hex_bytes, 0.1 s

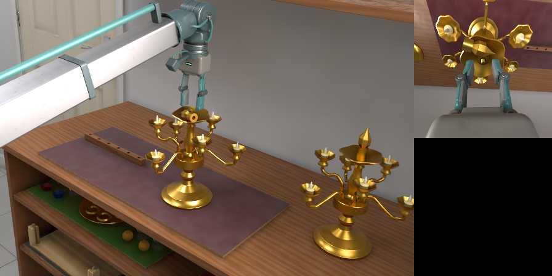R -11 420 1166, 0 100 0, -85 0 53, 36. Base. Camera 721, 3 41 91, 100 -7 0

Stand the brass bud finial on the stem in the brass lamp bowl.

800800800800800800897800800800
